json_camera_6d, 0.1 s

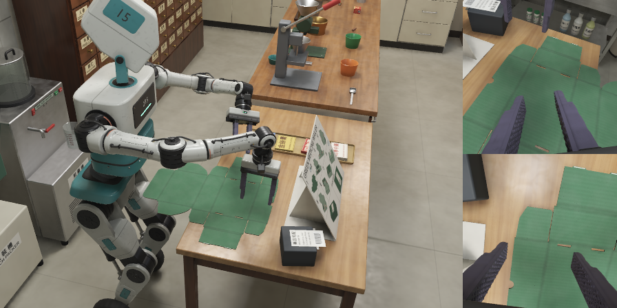R 89 156 1702, -8 81 59, -96 -21 16, 90. L 41 -15 1883, -4 96 -27, -95 -12 -29, 41. Base. Camera 2033, 2 -82 -58
{"right": {"position": [0.089, 0.156, 1.702], "rotation": [-0.253, 0.552, -0.794, -0.964, -0.209, 0.163], "gripper": 0.090}, "left": {"position": [0.041, -0.015, 1.883], "rotation": [0.317, -0.246, -0.916, -0.948, -0.123, -0.295], "gripper": 0.041}, "base": [0.000, 0.000, 0.000]}

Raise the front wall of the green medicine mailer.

{"right": {"position": [0.089, 0.156, 1.702], "rotation": [-0.254, 0.553, -0.794, -0.964, -0.209, 0.163], "gripper": 0.090}, "left": {"position": [0.021, 0.017, 1.862], "rotation": [0.144, -0.215, -0.966, -0.984, -0.137, -0.116], "gripper": 0.041}, "base": [0.000, 0.000, 0.000]}
